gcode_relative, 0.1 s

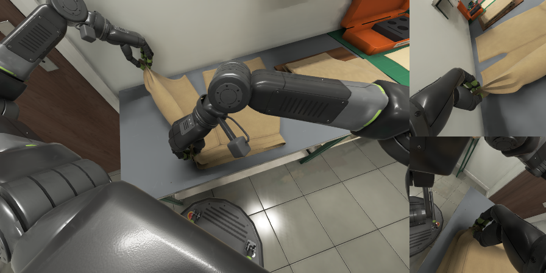R 252 173 75, 0 0 -100, -67 74 -1, 0, tips 16 41 122, 21 57 126, 4 56 125, -13 51 122, -28 53 109. L 458 491 123, 0 0 -100, -84 55 0, 3, tips 16 -42 122, 21 -60 125, 4 -60 124, -13 -57 122, -27 -58 109. Base. Head 29 52. Camera 147 40 451, 39 29 -87, 47 -88 -9

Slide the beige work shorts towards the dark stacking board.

T1 G91 G1 X3.3 Y-3.1 Z4.7 A0.0 B0.0 C0.0 S0.0
T2 G91 G1 X5.5 Y-6.3 Z8.6 A0.0 B0.0 C0.2 S0.2
T2 M100 (middle) 0.1 0.8 0.9
